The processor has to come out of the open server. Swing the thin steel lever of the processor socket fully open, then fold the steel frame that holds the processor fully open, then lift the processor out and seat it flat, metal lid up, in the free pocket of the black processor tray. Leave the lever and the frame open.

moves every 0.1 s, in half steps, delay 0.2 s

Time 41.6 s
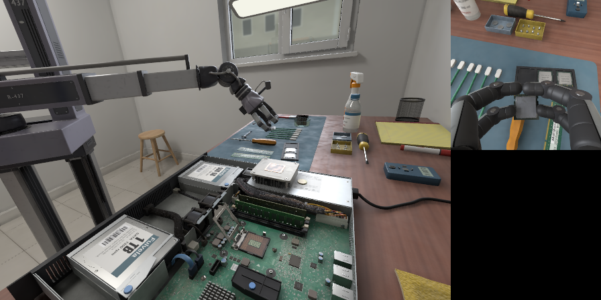C522 R541553429564575483475500403000t519488628i518504626m482522630r482478631e477507436

R500522500e496528502
hold
R500498500
hold
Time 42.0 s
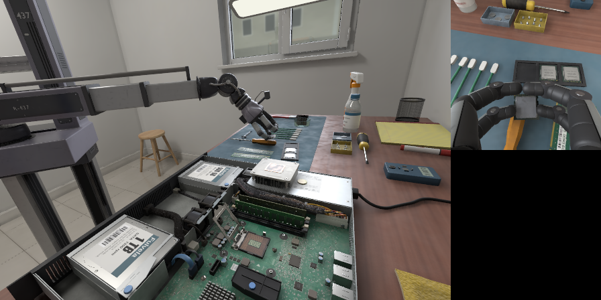C522 R541558429565574483475500403000t519488628i518504626m482522630r482478631e476513436

hold
R508500499500502500500
R516498495500504498500
R527500492500506498500
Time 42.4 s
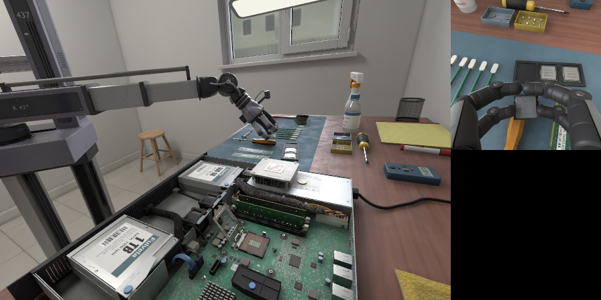C522 R542558429565574483475500403000t519488628i518504626m482522630r482478631e477513436

R533500489500506500500
R537500489500506502500
R539500489500508502500
R537502489500506502500
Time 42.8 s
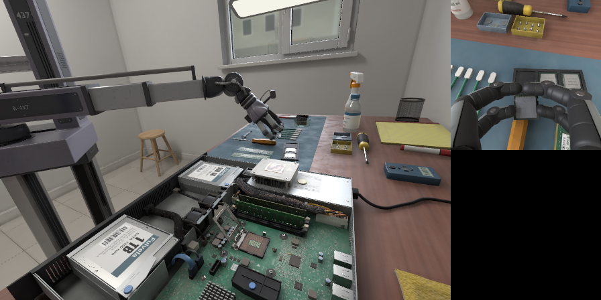C522 R548558427564574480471500404000t519488628i518504626m482522630r482478631e484513436

R537506489502506504500
R535510489503504506500
R533514489503504510500
R529520490505502514500
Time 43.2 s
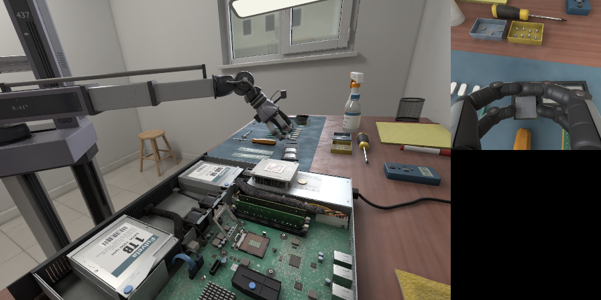C522 R556560424561577479466500406000t519488628i518504626m482522630r482478631e493513435

R523524494507502517500
R514524495506500519500
R508522499506500519500
R504518500506500519500
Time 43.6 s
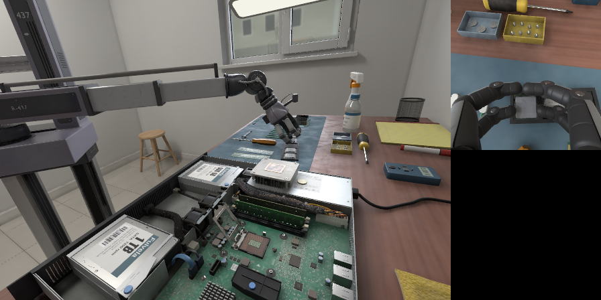C522 R560564423552583481465500406000t519488628i518504626m482522630r482478631e503513433

R502514500505500514500
R502510498503500510500
R500508498501500506500m500490495
Rt500496501i500505502m500493497r500507497
